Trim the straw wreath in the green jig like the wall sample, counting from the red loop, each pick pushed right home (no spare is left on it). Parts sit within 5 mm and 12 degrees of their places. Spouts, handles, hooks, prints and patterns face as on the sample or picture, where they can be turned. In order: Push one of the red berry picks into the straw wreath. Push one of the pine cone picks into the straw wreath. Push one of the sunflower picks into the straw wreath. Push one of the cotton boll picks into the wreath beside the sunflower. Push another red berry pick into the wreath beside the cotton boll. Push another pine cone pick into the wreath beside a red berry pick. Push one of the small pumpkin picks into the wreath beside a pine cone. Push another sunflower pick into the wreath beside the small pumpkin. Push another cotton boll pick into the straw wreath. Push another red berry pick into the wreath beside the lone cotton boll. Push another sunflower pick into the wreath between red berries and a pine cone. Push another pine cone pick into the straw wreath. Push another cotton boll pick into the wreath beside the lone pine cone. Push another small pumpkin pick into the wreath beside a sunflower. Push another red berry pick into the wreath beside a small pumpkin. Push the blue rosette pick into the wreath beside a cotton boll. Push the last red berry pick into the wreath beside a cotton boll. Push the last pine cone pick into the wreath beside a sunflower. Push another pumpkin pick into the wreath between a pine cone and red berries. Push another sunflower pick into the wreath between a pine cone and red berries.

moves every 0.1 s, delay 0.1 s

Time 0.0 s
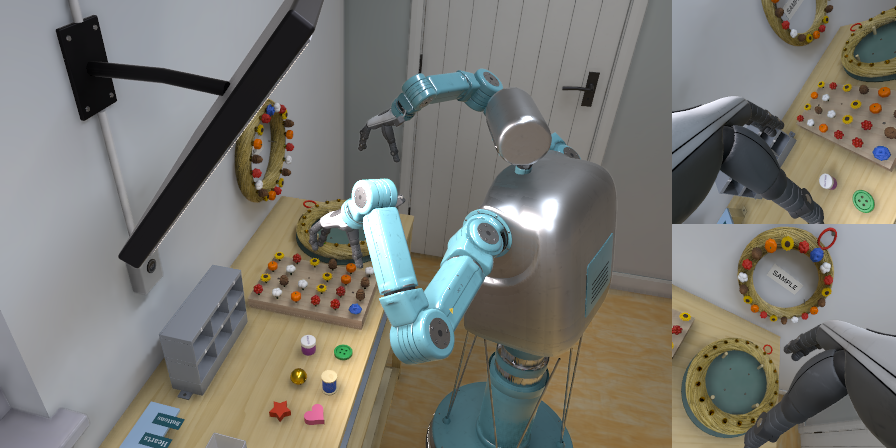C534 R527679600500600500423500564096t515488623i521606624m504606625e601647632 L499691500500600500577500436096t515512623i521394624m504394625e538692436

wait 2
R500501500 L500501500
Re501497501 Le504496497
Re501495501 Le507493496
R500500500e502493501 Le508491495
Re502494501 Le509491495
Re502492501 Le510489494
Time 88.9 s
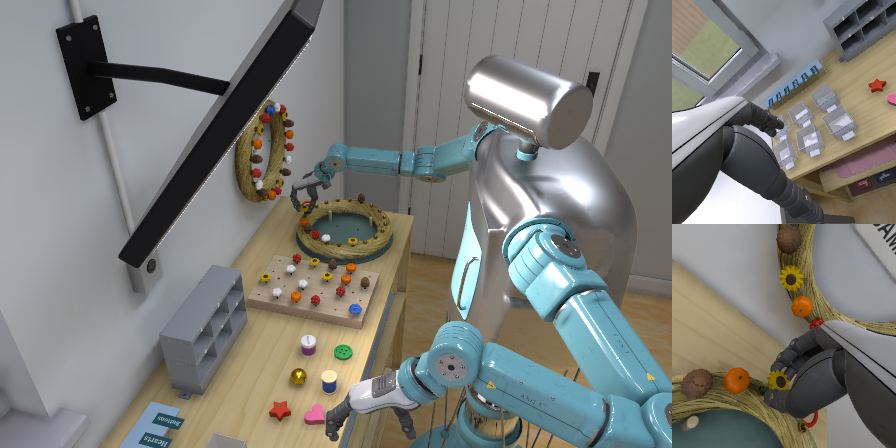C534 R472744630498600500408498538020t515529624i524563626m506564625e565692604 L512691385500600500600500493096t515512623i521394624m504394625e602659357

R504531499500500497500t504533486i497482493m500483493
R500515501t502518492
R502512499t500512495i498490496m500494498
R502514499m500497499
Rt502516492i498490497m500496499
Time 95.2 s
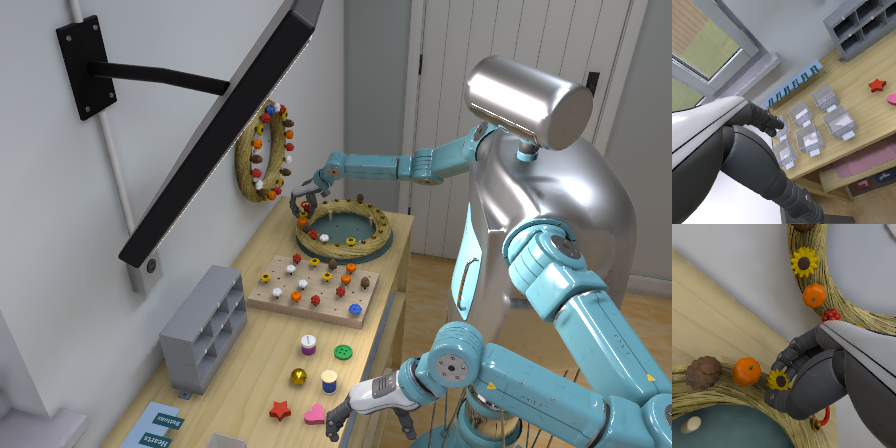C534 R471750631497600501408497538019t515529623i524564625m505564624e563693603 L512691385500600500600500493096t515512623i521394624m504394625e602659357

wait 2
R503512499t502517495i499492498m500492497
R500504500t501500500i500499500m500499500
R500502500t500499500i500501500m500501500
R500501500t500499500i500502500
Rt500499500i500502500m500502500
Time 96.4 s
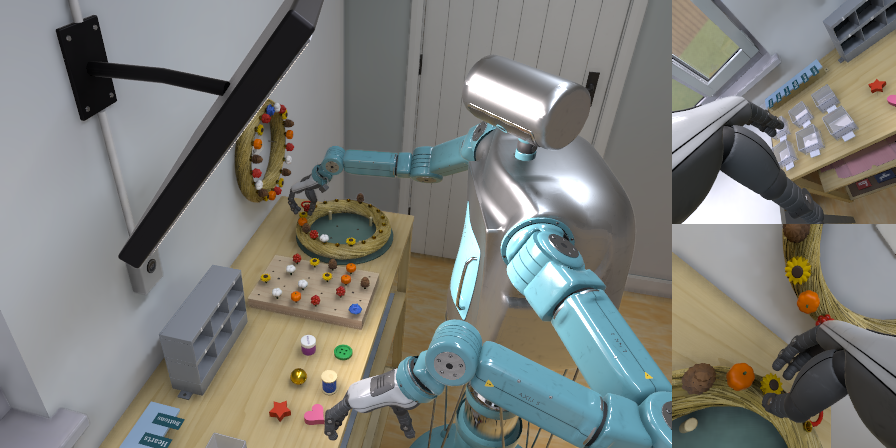C534 R471744629500600500408500538030t515524624i525570625m505569624e564691605 L512691385500600500600500493096t515512623i521394624m504394625e602659357

R495488452m501501501
R495497445499498500500t500499501
R495500443
R495500443500498499500
R495501443500498499500
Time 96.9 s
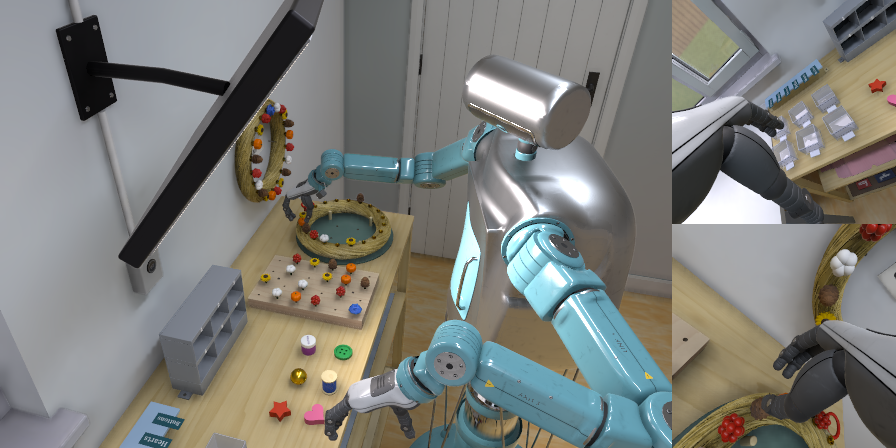C534 R468739600500600500407500536033t515522625i524570625m506570625e563697599 L512691385500600500600500493096t515512623i521394624m504394625e602659357

R494501443500498500500
R494501443500498500500
R495501444500498500500e487508478
R495508449
R496516457499499500500
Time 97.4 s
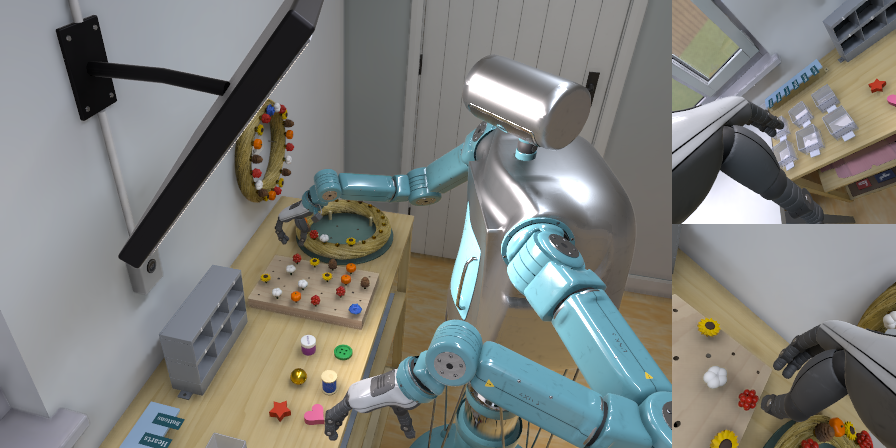C534 R465740574500600501406500533033t515522625i524570625m506570625e557702587 L512691385500600500600500493096t515512623i521394624m504394625e602659357

R498525474
R499528490
R500523499
R500514501
R500507500
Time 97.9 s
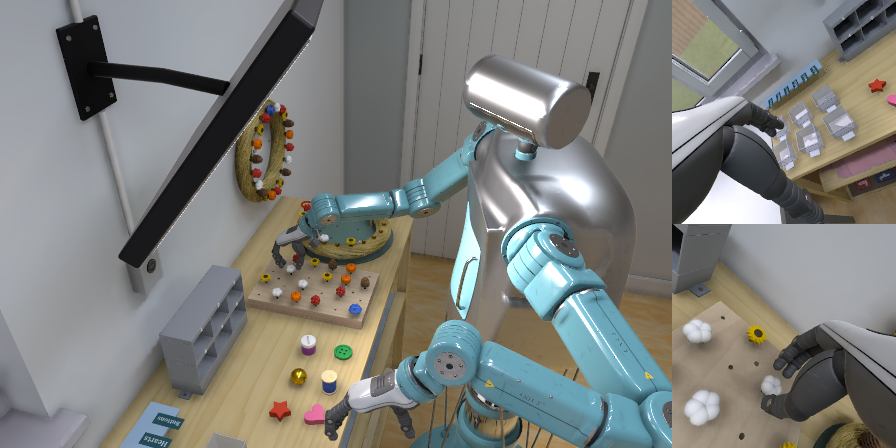C534 R464751564500600500405500532033t515522625i524570625m506570625e557706581 L512691385500600500600500493096t515512623i521394624m504394625e602659357

hold
hold
hold
R500499501t500506500i500496500m500495500
R500498501
Rt500506500i500496500m500495500
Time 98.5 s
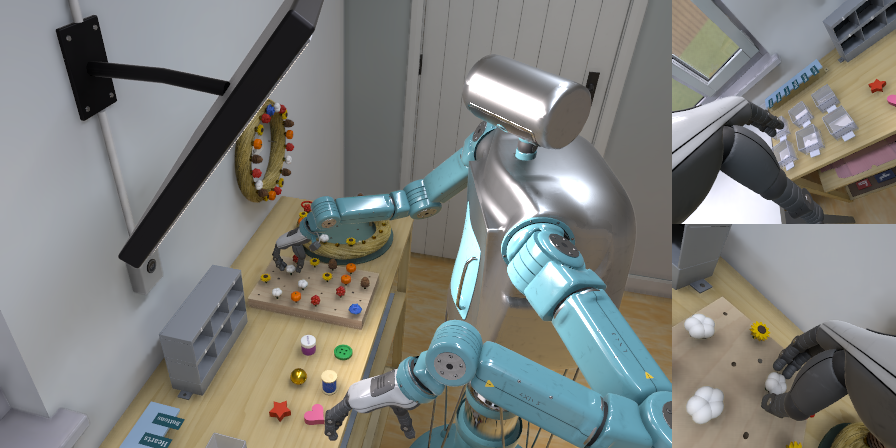C534 R465752564500600500405500532026t515526625i524567625m506567625e557706581 L512691385500600500600500493096t515512623i521394624m504394625e602659357

Rt500505500i500496500m500495500
Rt500500499m500499500
Rt500502499i500501500
Rt501515496i499496499m500494497
R500501500t503528491i498489497m499487495
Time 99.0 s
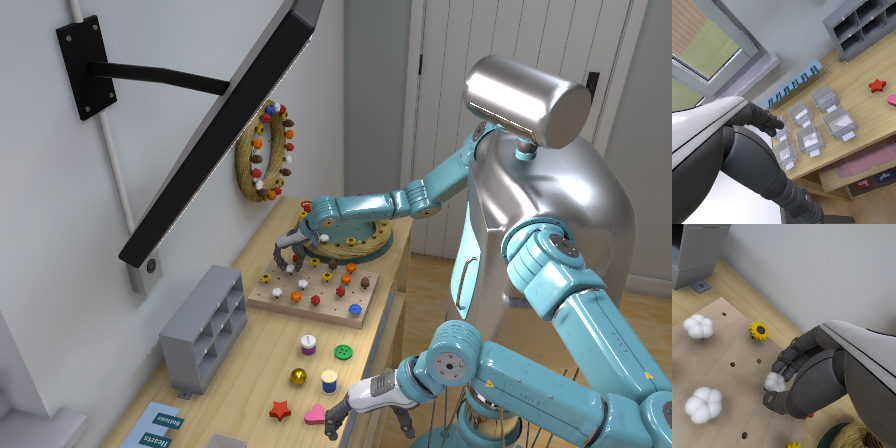C534 R464752565500600500405500532022t515529624i524566625m506565625e557706581 L512691385500600500600500493096t515512623i521394624m504394625e602659357

R500500500t504534485i498483494m499483492
R500497500t504533486
R500486500i498483494m500483492
R500474502t503532486i497483494
R502462508500501500500t502526490i497487496m500486495
